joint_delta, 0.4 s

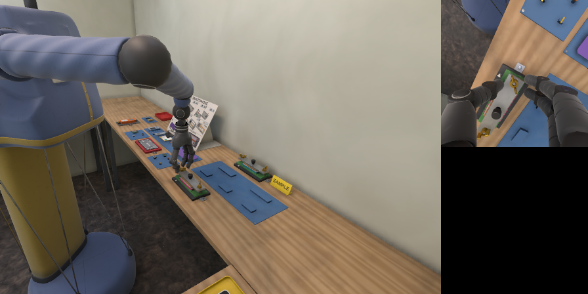R joints 94 11 -109 113 -72 -3 119, 581 87 870, -1 -1 -100, 32 95 -1, 40, tips 0 -33 177, 15 29 178, -15 31 178. Torso joints 739. Base. Camera 906 -871 1422, -14 90 -41, 98 17 5

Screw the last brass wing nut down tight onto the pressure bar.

R563496486522526548522499t500501500i500502500m500500500 B500500500
